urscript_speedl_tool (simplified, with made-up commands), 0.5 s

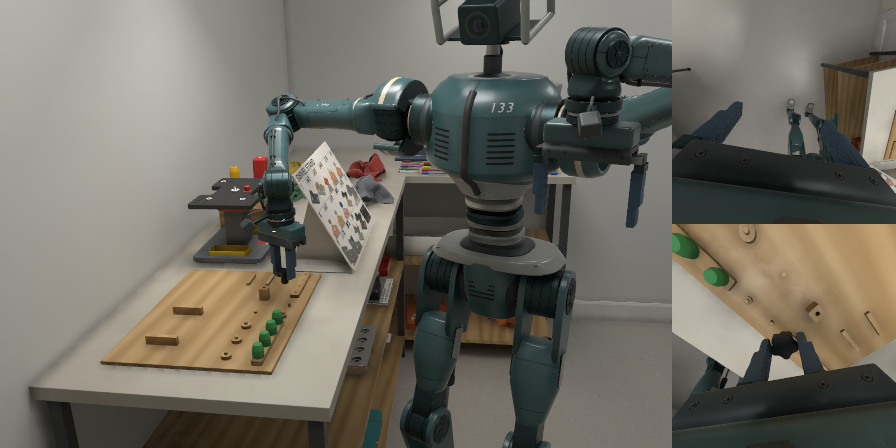R -146 585 1400, 0 100 0, -75 0 66, 35. L 325 282 846, 0 100 0, -81 0 58, 110. Base. Camera 673, -1 32 95, 100 4 0

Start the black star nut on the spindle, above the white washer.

right: speedl(in_tool([-0.080, 0.157, -0.158, 0.00, 0.00, -0.66]), a=5)
right: rq_move(213)
left: speedl(in_tool([0.000, 0.000, 0.000, 0.00, 0.00, 0.00]), a=5)
left: rq_move(0)
set_base([0.000, 0.000, 0.000])
